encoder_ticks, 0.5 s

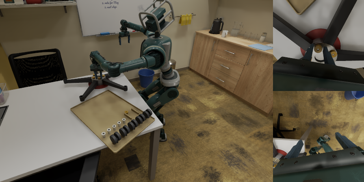R joints 111 80 -87 109 -79 110 -104, 368 -401 232, 1 0 -100, -70 -72 -1, 110. L joints 84 32 -83 85 85 -94 143, 521 155 87, 0 0 -100, 100 2 0, 33. Torso joints 248. Base. Camera 84 1297 733, 8 -83 -56, -100 -9 -1
3308,2958,1059,3294,1153,3304,862,110,3005,2415,1107,3012,3012,980,3677,33,248,0,0,2048

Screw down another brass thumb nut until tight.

3304,2960,1057,3296,1151,3299,862,110,2999,2417,1109,3015,3006,985,3321,20,251,0,0,2048
